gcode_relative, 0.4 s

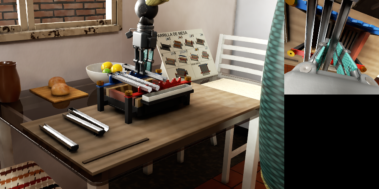R 787 -260 203, 5 0 -100, -12 -99 0, 22. Base. Camera -75 756 515, 62 -73 -30, -76 -65 2

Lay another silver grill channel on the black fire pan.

G91 G1 X0.3 Y0.4 Z-22.5 A0.0 B0.0 C0.0 S0.0
